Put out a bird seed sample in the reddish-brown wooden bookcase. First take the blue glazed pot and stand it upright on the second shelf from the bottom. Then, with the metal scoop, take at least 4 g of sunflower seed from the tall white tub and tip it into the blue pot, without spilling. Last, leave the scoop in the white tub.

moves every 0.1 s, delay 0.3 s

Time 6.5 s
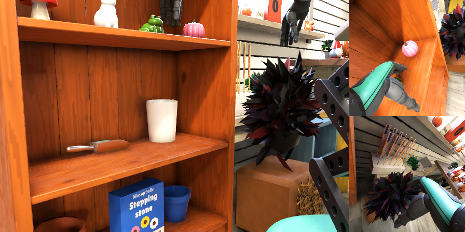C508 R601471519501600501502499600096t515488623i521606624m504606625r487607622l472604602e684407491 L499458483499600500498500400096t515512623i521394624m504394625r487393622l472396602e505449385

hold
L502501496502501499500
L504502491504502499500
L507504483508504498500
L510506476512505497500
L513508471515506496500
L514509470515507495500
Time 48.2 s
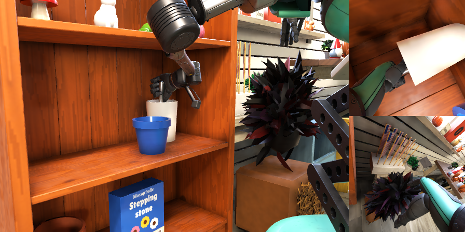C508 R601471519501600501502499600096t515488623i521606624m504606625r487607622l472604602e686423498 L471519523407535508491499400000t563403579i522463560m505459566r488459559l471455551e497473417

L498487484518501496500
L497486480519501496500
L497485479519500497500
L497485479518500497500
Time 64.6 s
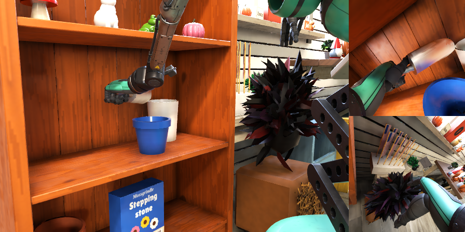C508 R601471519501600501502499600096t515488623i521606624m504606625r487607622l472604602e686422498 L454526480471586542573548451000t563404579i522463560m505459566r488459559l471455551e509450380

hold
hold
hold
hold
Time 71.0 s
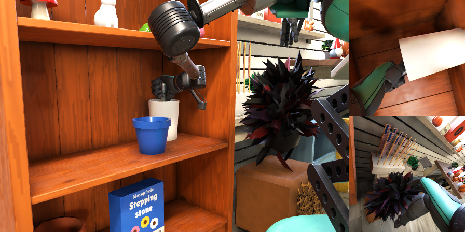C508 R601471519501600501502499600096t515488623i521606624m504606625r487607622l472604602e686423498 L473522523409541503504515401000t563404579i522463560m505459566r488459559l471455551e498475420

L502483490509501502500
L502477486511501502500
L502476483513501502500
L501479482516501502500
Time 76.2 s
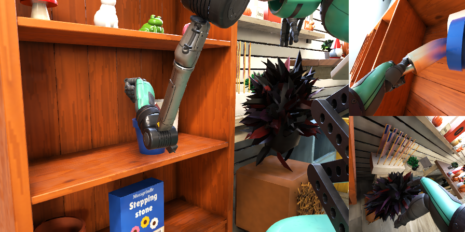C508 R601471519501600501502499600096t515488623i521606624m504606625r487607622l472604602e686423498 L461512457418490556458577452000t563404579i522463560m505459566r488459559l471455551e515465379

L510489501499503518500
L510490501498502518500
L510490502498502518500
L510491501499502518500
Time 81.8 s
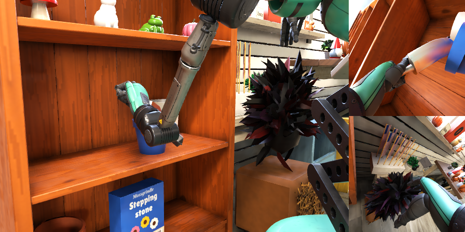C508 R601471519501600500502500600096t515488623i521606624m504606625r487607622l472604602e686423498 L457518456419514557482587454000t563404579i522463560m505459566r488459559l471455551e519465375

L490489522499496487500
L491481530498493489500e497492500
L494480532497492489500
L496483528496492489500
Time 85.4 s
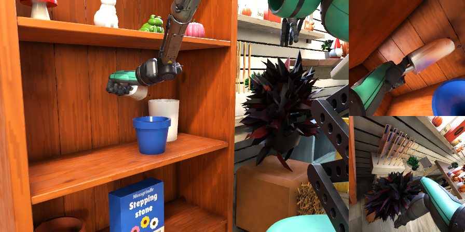C508 R601471519501600501502499600096t515488623i521606624m504606625r487607622l472604602e686423498 L454520475456584532572554456000t563404579i522463560m505459566r488459559l471455551e513452376

L510495507501499509500e510526498
L514493510501499513500e509526499
L517491513501499516500e503523505
L519491514501498518500
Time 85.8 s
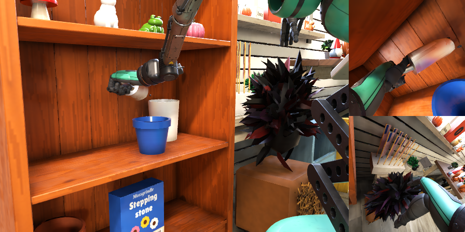C508 R601471519501600501502499600096t515488623i521606624m504606625r487607622l472604602e686423498 L455519475454583532571556456000t563404579i522463560m505459566r488459559l471455551e514454376

L519489514501498519500
L518490513501499519500
L518490514501499518500
L518491514501499518500
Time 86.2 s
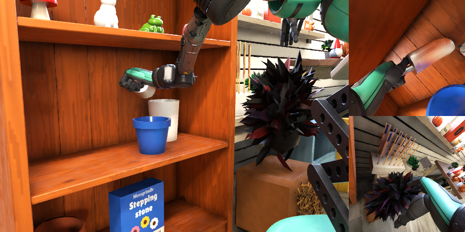C508 R601471519501600501502499600096t515488623i521606624m504606625r487607622l472604602e686423498 L461515481435569531556572458000t563404579i522463560m505459566r488459559l471455551e516465377

L518491514501499518500
L517491514501498519500e493517521
L517491514501498519500
L517491514501499518500
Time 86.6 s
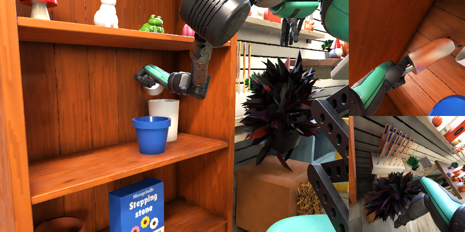C508 R601471519501600501502499600096t515488623i521606624m504606625r487607622l472604602e686423498 L468510487417548530535585460000t563404579i522463560m505459566r488459559l471455551e515473384

L515492514499499516500
L513494514497499514500
L510496514492500510500
L506499514488500506500
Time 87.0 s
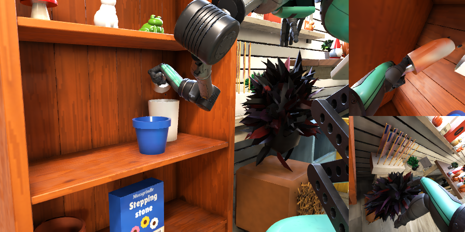C508 R601471519501600501502499600096t515488623i521606624m504606625r487607622l472604602e686423498 L475506493407523528511592461000t563404579i522463560m505459566r488459559l471455551e512481392

L503501514484500502500e491493506
L502502515482500500500
L502501515482500500500
L501500515482500500500
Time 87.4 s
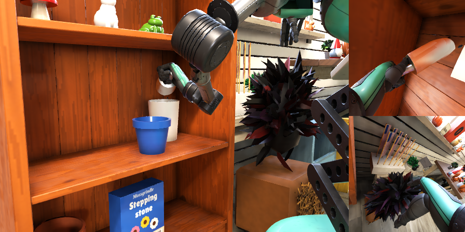C508 R601471519501600501502499600096t515488623i521606624m504606625r487607622l472604602e686423498 L479504499404510525497587451000t563404579i522463560m505459566r488459559l471455551e511483398

L501501516481500499500
L501501517481501499500e490492510
L500501517482501499500e489491512
L500503517482500499500
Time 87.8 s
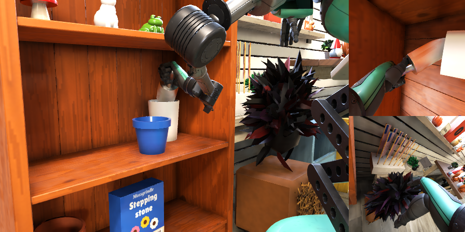C508 R601471519501600501502499600096t515488623i521606624m504606625r487607622l472604602e686423498 L480505505403516520497570429000t563404579i522463560m505459566r488459559l471455551e507481400

L498505516482500498500
L497508515482500498500
L496510514484500497500
L495512513487501496500
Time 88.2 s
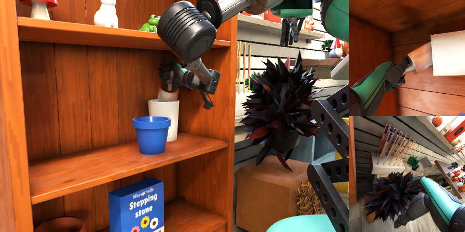C508 R601471519501600501502499600096t515488623i521606624m504606625r487607622l472604602e686423498 L480506513404522515498548412000t563404579i522463560m505459566r488459559l471455551e503478406

L495516511492501496500
L495517508496500496500
L495518505499500495500
L495516503501500495500
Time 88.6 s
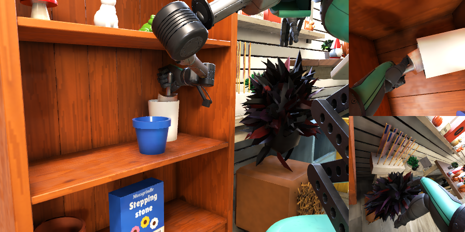C508 R601471519501600501502499600096t515488623i521606624m504606625r487607622l472604602e686423498 L478511519405529508499526403000t563404579i522463560m505459566r488459559l471455551e500477412

L496512501502501496500
L498507500502501498500
L499503500
hold
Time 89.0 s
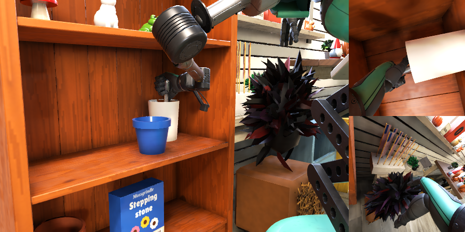C508 R601471519501600501502499600096t515488623i521606624m504606625r487607622l472604602e686423498 L475519521407535507501523403000t563404579i522463560m505459566r488459559l471455551e500479415

hold
hold
hold
hold
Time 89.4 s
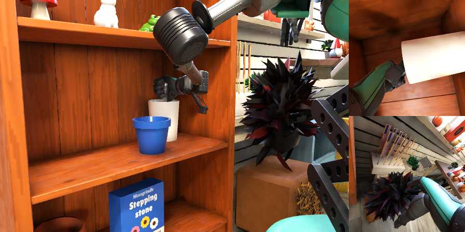C508 R601471519501600501502499600096t515488623i521606624m504606625r487607622l472604602e686423498 L475521521407536509500524403000t563404579i522463560m505459566r488459559l471455551e501479415

hold
Li500499497m500499496
Li500499504m500498502r500499503l500501503
Li500491522m500491517r500495519l500499517
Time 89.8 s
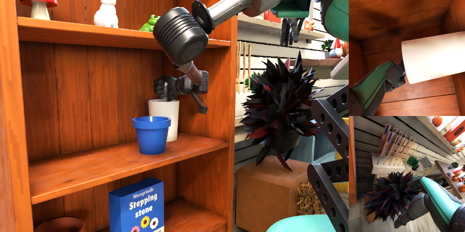C508 R601471519501600501502499600096t515488623i521606624m504606625r487607622l472604602e686423498 L475521521407536509500524403000t563404579i522463560m505459566r488459559l471455551e501479415

Li500475533m500478534r500483535l499491529
Li500470531m500475532r500477533l499485528
Lr499480521
Li500490507m500490507
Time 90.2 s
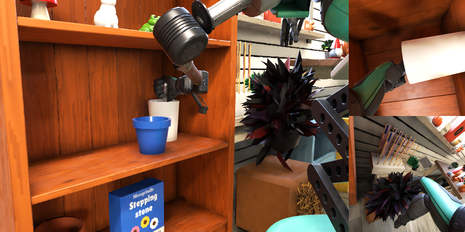C508 R601471519501600501502499600096t515488623i521606624m504606625r487607622l472604602e686423498 L475521521407536509500524403000t564404579i522463567m505457571r488459564l471457556e501479415

Li501495502m500494503r500495502l499497502
Li501498501
hold
Lm500499500
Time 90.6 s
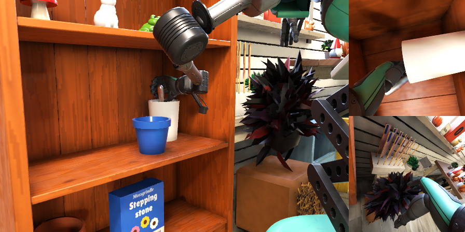C508 R601471519501600501502499600096t515488623i521606624m504606625r487607622l472604602e686423498 L475521521407536509500524403000t564404579i522433598m505433603r487436598l470443584e501479415

hold
hold
hold
hold
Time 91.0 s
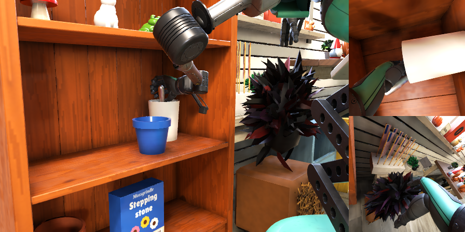C508 R601471519501600501502499600096t515488623i521606624m504606625r487607622l472604602e686423498 L475521521407536509500524403000t564404579i523431599m505429605r488434599l469441585e501479415

hold
hold
hold
hold
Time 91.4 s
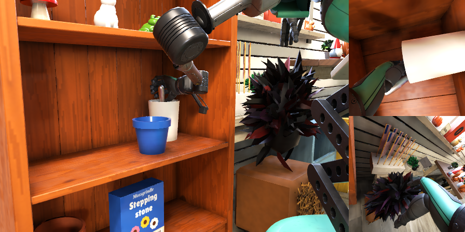C508 R601471519501600501502499600096t515488623i521606624m504606625r487607622l472604602e686423498 L475521521407536509500524403000t564404579i523431599m505429604r488434599l469441585e501479415

hold
hold
hold
hold
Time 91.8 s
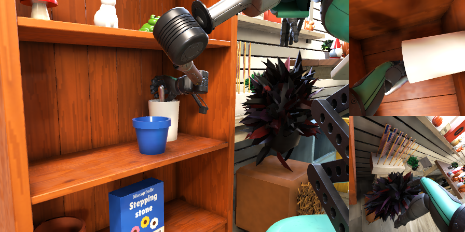C508 R601471519501600501502499600096t515488623i521606624m504606625r487607622l472604602e686423498 L475521521407536509500524403000t564404579i523431599m505429604r488434599l469441585e501479415

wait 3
L501496499501500500500
L502492497502500499500
L503486495504500499500
L504480494506500499500
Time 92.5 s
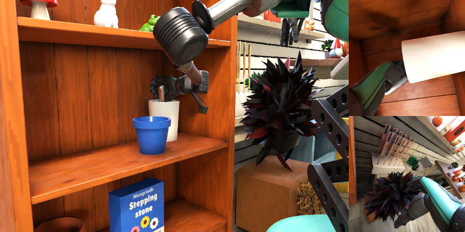C508 R601471519501600501502499600096t515488623i521606624m504606625r487607622l472604602e686423498 L475521521407536509500524403000t564404579i523431599m505429604r488434599l469441585e501479415

L506477491507500499500
L509478486507500498500
L513483478506500499500
L517488469504500500500
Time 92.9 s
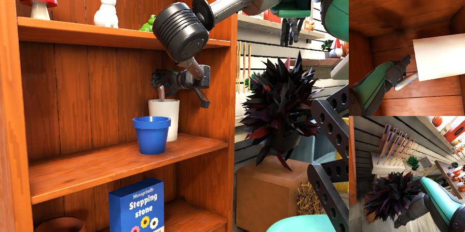C508 R601471519501600501502499600096t515488623i521606624m504606625r487607622l472604602e686423498 L476514519408537512501531405000t564404579i523431599m505429604r488434599l469441585e501478412

L521494459502500500500
L524497453
L524499454
L521500459
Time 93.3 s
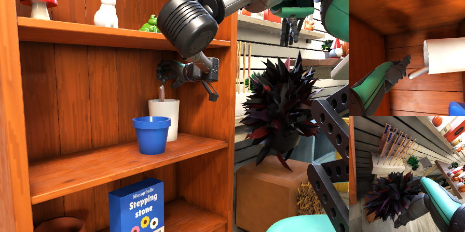C508 R601471519501600500502500600096t515488623i521606624m504606625r487607622l472604602e686423498 L482508511409538515500538407000t564404579i523431599m505429604r488434599l469441585e504476401

L516501470500499500500
L510501481
L505501490
hold
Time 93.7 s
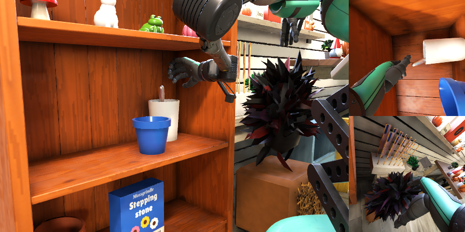C508 R601471519501600501502499600096t515488623i521606624m504606625r487607622l472604602e686423498 L493507490409538516500539408000t564404579i523431599m505429604r488434599l469441585e512470384

hold
hold
hold
hold
